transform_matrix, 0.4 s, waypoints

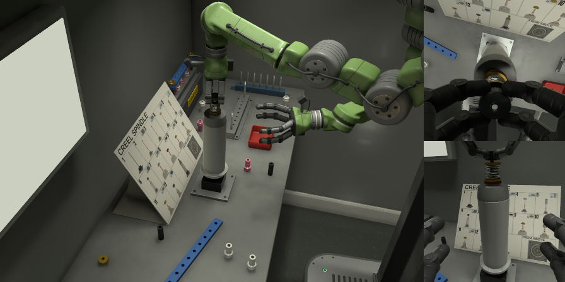R 465 -41 1029, 98 18 -9, 18 -98 0, 112, tips 18 -64 146, 18 64 147, -18 64 147, -18 -64 146. L 607 -12 1113, 0 0 -100, 13 -99 0, 10, tips 18 14 130, 18 -12 130, -18 -11 129, -18 11 129. Base. Camera 416 1080 1812, 14 -78 -61, -98 -19 1
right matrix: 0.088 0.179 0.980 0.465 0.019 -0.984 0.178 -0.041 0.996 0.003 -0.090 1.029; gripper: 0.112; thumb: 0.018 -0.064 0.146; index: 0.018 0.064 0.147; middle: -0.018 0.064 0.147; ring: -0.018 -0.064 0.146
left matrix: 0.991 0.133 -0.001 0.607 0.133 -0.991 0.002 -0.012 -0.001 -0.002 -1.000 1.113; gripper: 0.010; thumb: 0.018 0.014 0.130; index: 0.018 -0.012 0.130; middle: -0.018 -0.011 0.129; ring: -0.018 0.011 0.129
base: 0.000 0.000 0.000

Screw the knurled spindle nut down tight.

right matrix: 0.087 0.179 0.980 0.465 0.020 -0.984 0.178 -0.041 0.996 0.004 -0.090 1.030; index: 0.018 0.063 0.147; middle: -0.018 0.065 0.147
left matrix: 0.748 -0.663 -0.001 0.607 -0.663 -0.748 0.003 -0.011 -0.003 -0.002 -1.000 1.115; gripper: 0.000; thumb: 0.018 0.010 0.128; index: 0.018 -0.005 0.127; middle: -0.018 -0.007 0.127; ring: -0.018 0.006 0.126
